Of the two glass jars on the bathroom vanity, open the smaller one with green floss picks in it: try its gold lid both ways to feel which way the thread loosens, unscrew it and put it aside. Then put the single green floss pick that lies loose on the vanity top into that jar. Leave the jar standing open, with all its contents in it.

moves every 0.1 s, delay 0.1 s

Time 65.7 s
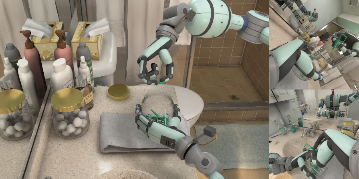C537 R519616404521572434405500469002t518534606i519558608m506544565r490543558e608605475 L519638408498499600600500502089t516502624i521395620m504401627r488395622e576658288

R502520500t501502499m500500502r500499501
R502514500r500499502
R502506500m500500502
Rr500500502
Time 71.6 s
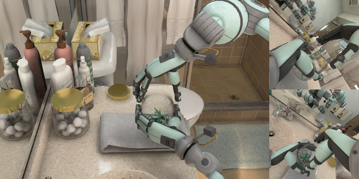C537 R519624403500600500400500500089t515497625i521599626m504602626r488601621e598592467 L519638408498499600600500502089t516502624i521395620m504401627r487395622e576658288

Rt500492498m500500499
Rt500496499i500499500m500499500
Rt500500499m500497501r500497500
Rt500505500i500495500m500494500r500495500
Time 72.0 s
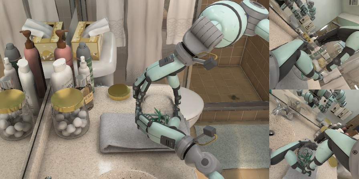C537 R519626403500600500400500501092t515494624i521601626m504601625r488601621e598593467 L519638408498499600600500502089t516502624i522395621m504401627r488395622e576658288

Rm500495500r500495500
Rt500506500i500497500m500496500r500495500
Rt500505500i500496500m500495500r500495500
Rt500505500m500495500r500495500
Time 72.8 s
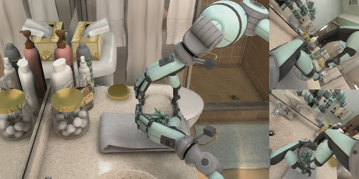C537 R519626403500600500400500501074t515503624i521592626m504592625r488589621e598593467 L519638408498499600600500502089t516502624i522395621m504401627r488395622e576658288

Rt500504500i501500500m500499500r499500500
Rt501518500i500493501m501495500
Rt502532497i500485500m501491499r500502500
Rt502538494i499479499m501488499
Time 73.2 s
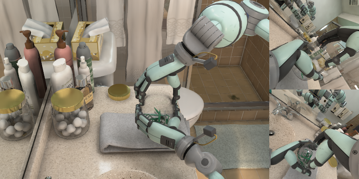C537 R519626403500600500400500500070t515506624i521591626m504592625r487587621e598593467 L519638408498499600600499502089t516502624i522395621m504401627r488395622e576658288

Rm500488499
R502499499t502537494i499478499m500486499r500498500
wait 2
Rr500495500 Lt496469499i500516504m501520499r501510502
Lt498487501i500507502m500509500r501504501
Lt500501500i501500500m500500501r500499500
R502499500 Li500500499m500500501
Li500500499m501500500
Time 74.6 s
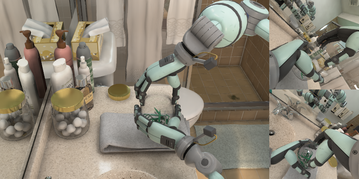C537 R519626403500600500400500500070t515506625i521590626m503592625r487585622e598593467 L519638408499499600600500501096t515509623i522388617m504395626r488389620e576658288

Lt500517491i500487492r500493495
Lt500513491r500497498
R502497500 Lt500505495r499500501
Rt501537493r501498500 L502499492t499505495m500497497r500498499
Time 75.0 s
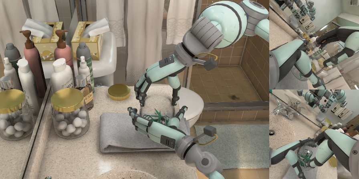C537 R519626403500600500400500500070t517506625i521590626m503591625r487585622e598593467 L519638408498499600600500502096t515528614i522371607m504385621r488382615e576657288

L502498481t501503497r500499499
L503497470t500498501
L503496461t500494505m500499500e498495463
R496499498t500537493r500496500 L503495457t500493505e499492459
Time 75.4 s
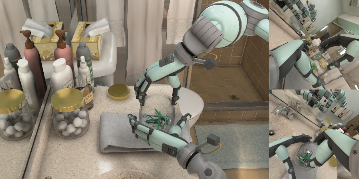C537 R519626403500600500400500500070t517506625i521590626m503592625r488585622e598593467 L519637398498499600600500502096t515530612i522371607m504382618r488382614e576658280

R489499497 L503495455i499500501e502491457
R481500495 L503495458i499501502e503491461
R474502493 L502496462i500502502e504491465
R466503492 L502497470i500503502e504492474
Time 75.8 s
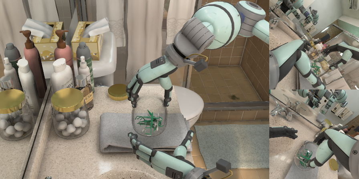C537 R511627401501600500400501500070t516506625i521590626m503592625r487585622e592593463 L520635377498499600600500502096t516524616i521372609m504382618r488382614e578655257

R459502490 L502497477i500503502e503492481
R455503489 L502498488i500503503
R451504488e463499458 L502499496i500503503
R450504488 Li500503503
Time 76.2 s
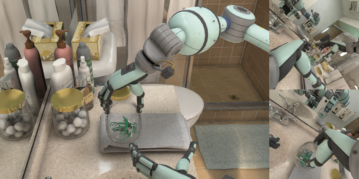C537 R490629396501600500400501500070t516506625i521590626m503592625r487585622e579592451 L520635371498499600600500502096t515524616i521375612m504382618r488382614e579653251

R450504488501500501500 Li500503502
R454506490 Li500503502
R459508493t499537493r501497500 Li500503502
R466509496 Li500503502
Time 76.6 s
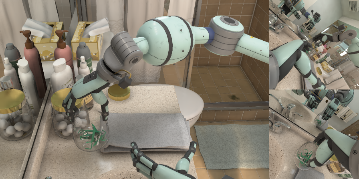C537 R470632392502600500400502500070t516506625i521590626m503592625r487585622e569593437 L519635371498499600600500502096t515524616i521378614m504382618r488382614e579653251

R476508498 Li500503502
R483507499 Li500503502
R487507499
R491508499500500500500
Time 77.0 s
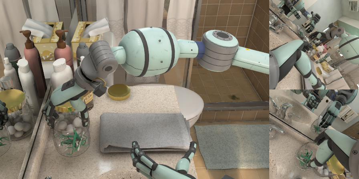C537 R457636391501600500400501500070t514506625i521590626m503592625r488586622e562597422 L519635371498499600600500502096t515524616i521382616m504382618r488382614e579653251

R496512499
R500516499
R505516500501500500500
R508513500
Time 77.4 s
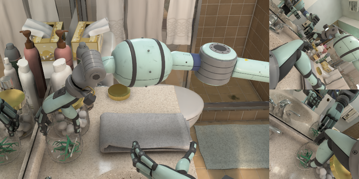C537 R452644391502600500400502500070t514506625i521590626m503592625r488586622e559601410 L519635371498499600600500502096t515524616i521383617m504382618r488382614e579653251

R510507500500500501500
Rt502537494r500496499
hold
hold
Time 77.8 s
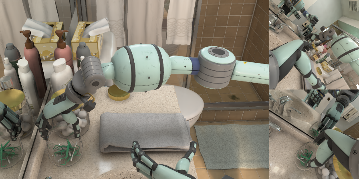C537 R452646391502600500400502500070t514506625i521590626m503592625r488586622e559603411 L520635371498499600600500502096t515524616i521383617m504382618r488382614e579653251

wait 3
L502499500
hold
hold
R510498500
R510500500
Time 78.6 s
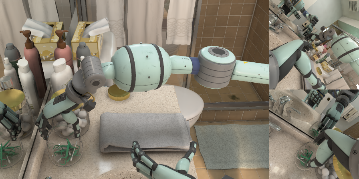C537 R452646391502600500400502500070t515506625i521590626m503592625r488586621e559603411 L519635371498499600600500502096t515524616i521383617m504382618r488382614e579653251

R510502500
R509502500
R509502500t503537493
R510503499
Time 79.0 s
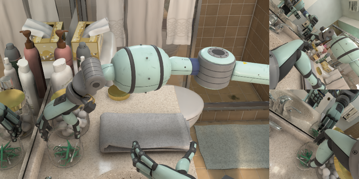C537 R452648391502600500400502500070t515506625i521590626m503592625r487586621e559603410 L519635371498499600600500502096t515524616i521383617m504382618r488382614e579653251

R510504499 L501500500
R509498500500500501500 L501499500
R509498499
R509499500500500500500
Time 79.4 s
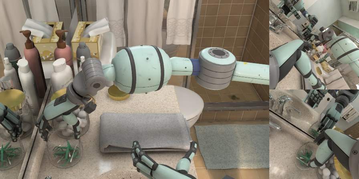C537 R452648391501600500400501500070t515506625i521590626m503592625r487585621e559604411 L520634371498499600600500502096t515524616i521383617m504382618r488382614e579653251

hold
hold
hold
Rt500524498i499485500m501491500r500498500
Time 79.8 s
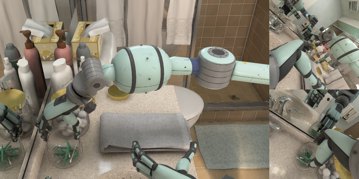C537 R452648391501600500400501500070t516506625i521590626m503592625r487585621e559604411 L520634371498499600600500502096t515524616i521383617m504382618r488382614e579653251

R510499500500500499500t500506500i500497500m500498500r500499500
Rt500499500i500501500m500501500r500501500
hold
R511499499i500501500m500501500r500502500
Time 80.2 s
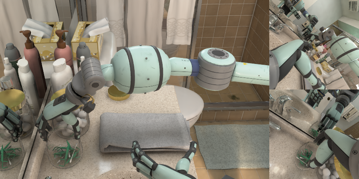C537 R452648391502600500400502500073t516504624i521592626m503593625r487586621e559604410 L519634371498499600600500502096t515524616i521383617m504382618r488382614e579653251

Rt500501500i500501500m500501500
Rt500498500i500504500m500504500r500504500
Rt500492500i500509500m500508500r500510500
Rt500488499i500510499m501509500r500512500
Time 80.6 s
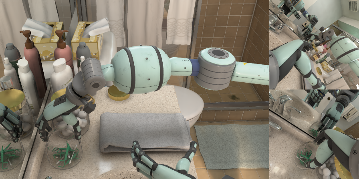C537 R452648391502600500400502500078t516503624i521595626m503595625r487589621e559604410 L520634371498499600600500502096t515524616i521383617m504382618r488382614e579653251

Rt499492500i500505500m501505500
R510496500t499497500m501501500
R510490500t500501500i500499500m500498500
R511483500t500502500
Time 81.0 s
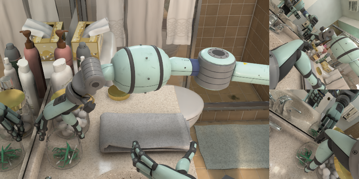C537 R452647391502600500400502500094t515493624i521602625m504602626r487600621e559603410 L519634371498499600600500502096t515524616i521383617m504382618r488382614e579653251

R514475500500500501500i500498500m500498500
R517472500i500498500
R519478501500500501500
R521485501
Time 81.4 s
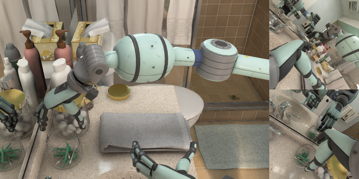C537 R455637391501600500400501500090t515495624i521599626m504600626r487600621e560599414 L520634371498499600600500502096t515524616i521383617m504382618r488382614e579653251

R522488501
R521487500
R528484500
R537480501e511491521
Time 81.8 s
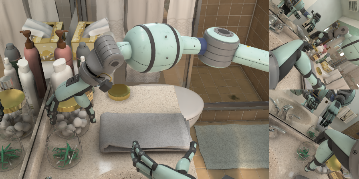C537 R463631391501600500400501500090t515495624i521599626m504600626r487600621e564596425 L519634371498499600600500502096t515524616i521383617m504382618r488382614e579653251

R544477502
R547476502499500500500
R544478501
R538481501
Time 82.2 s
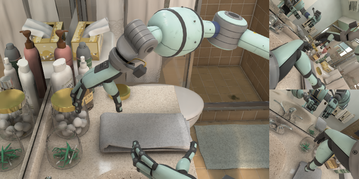C537 R482622392499600500400499500090t515495624i521599626m504600626r487600621e572591441 L520634371498499600600500502096t515524616i521383617m504382618r488382614e579653251

R531484501
R525487500e503494502
R516491500
hold
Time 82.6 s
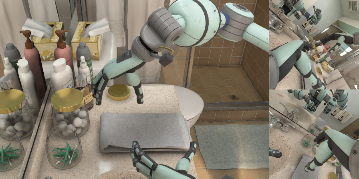C537 R494615392500600500400500500090t515495624i521599626m504600626r487600621e579588449 L520634371498499600600500502096t515524616i521383617m504382618r488382614e579653251

hold
L501500500
hold
hold
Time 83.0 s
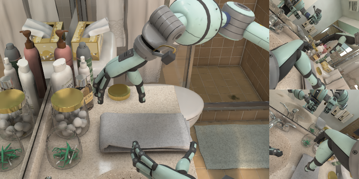C537 R494616392500600500400500500090t515495624i521599626m504600626r487600621e579588449 L519634371498499600600500502096t515524616i521383617m504382618r488382614e579653251

R503499500
hold
hold
hold
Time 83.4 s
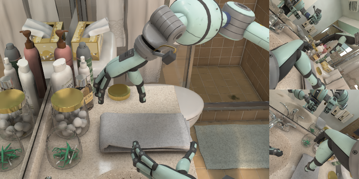C537 R495616392500600500400500500090t515495624i521599626m504600626r487600621e579588449 L520634371498499600600500502096t515524616i521383617m504382618r488382614e579653251

hold
hold
hold
hold
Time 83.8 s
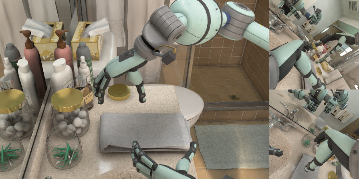C537 R495616392500600500400500500090t515495624i521599626m504600626r487600621e579588449 L519634370498499600600500502096t515524616i521383617m504382618r488382614e579653251

hold
hold
hold
hold
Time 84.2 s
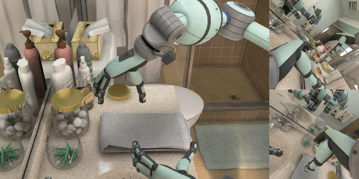C537 R495616392500600500400500500090t515495624i521599626m504600626r487600621e579588449 L519634370498499600600500502096t515524616i521383617m504382618r488382614e579653251

done
